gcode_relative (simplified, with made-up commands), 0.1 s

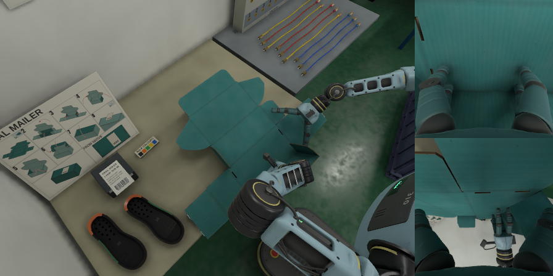R 463 -135 872, 22 76 -61, -94 -2 -35, 112, tips 18 -95 112, 19 95 113, -19 95 113, -19 -95 112. L 411 47 810, 41 0 -91, -1 -100 0, 112, tips 19 66 131, 19 -66 131, -19 -67 131, -19 66 131. Base. Camera 325 432 1722, 35 -33 -88, -70 -72 -1

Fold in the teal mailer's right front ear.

T1 G91 G1 X-3.5 Y9.2 Z-5.4
T2 G91 G1 X0.0 Y0.0 Z0.0 A0.0 B0.0 C0.0 S101.4
